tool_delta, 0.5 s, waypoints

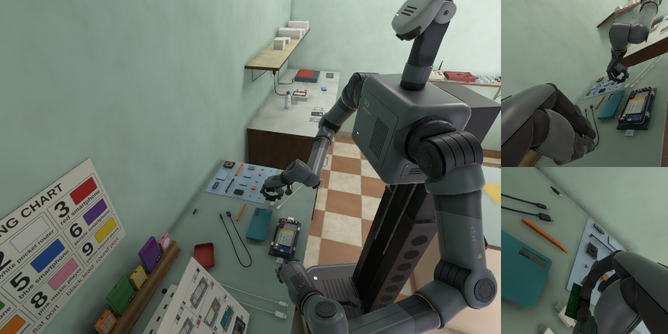R 75 822 867, 2 99 10, -88 -3 47, 4, tips 17 31 108, 25 59 109, 6 45 64, -14 42 57. L 99 706 409, -10 90 43, 39 43 -82, 0, tips 16 -41 123, 24 -52 125, 6 -51 124, -13 -52 121. Base. Camera 1687, -2 60 80, 100 3 0

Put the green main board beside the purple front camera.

R571400487497495500496t501506497i500494497m500500500r500500500 L500500500500500500501t500497499i500502499m500501500r500500500 B500500500
